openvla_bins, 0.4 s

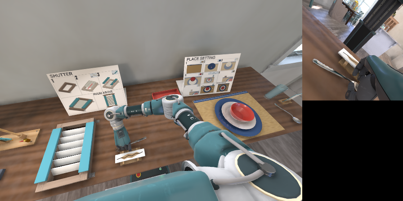R -133 268 609, 9 73 68, 39 60 -70, 8, tips 17 30 107, 18 63 108, 6 43 74, -10 40 66, -22 39 60. Base. Camera 666, 0 -58 -82

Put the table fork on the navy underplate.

128 132 133 128 128 128 22 128 128 128 128 128 128 128 128 128 128 128 128 128 128 128 128 128 128
